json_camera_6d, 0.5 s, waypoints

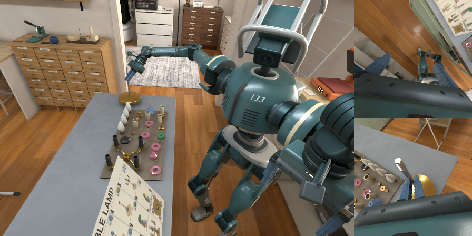R -310 -242 1241, -59 81 2, -65 -49 58, 8. L 227 167 392, -5 79 62, -55 -54 64, 110. Base. Camera 763, 5 -78 -62
{"right": {"position": [-0.310, -0.242, 1.241], "rotation": [-0.476, -0.325, -0.817, -0.653, -0.491, 0.576], "gripper": 0.008}, "left": {"position": [0.227, 0.167, 0.392], "rotation": [-0.836, 0.303, -0.458, -0.546, -0.540, 0.641], "gripper": 0.110}, "base": [0.000, 0.000, 0.000]}

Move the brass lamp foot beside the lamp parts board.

{"right": {"position": [-0.291, -0.237, 1.244], "rotation": [-0.456, -0.344, -0.820, -0.654, -0.496, 0.572], "gripper": 0.000}, "left": {"position": [0.229, 0.169, 0.391], "rotation": [-0.836, 0.302, -0.458, -0.546, -0.542, 0.639], "gripper": 0.110}, "base": [0.000, 0.000, 0.000]}
